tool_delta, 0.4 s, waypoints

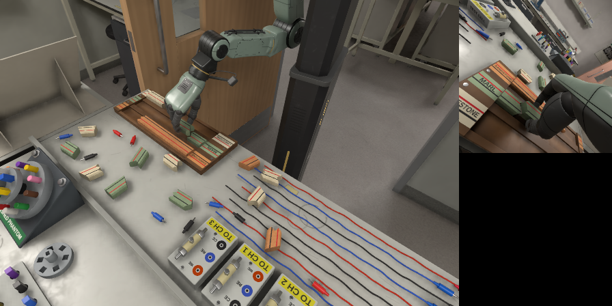R -129 583 688, -13 99 11, -66 0 -75, 17, tips 19 31 149, 20 80 150, 9 54 76, -14 52 68. Base. Camera 637, 2 72 70, 100 -3 0

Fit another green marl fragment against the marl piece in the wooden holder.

R505500517500500500485t501516496i502483496m500500501r500500500 B500500500
